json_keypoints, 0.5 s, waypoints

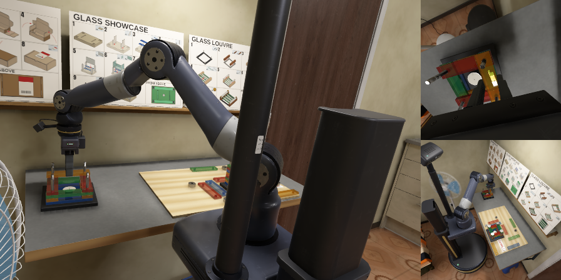R 514 378 75, 0 0 -100, 100 -7 0, 29. Base. Camera -428 488 463, 80 -54 -26, -52 -84 14
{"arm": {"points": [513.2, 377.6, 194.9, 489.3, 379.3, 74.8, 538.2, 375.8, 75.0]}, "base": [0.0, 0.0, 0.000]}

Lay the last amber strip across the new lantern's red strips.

{"arm": {"points": [513.6, 376.1, 188.6, 484.5, 379.2, 68.5, 543.3, 374.9, 68.6]}, "base": [0.1, 0.0, 0.000]}
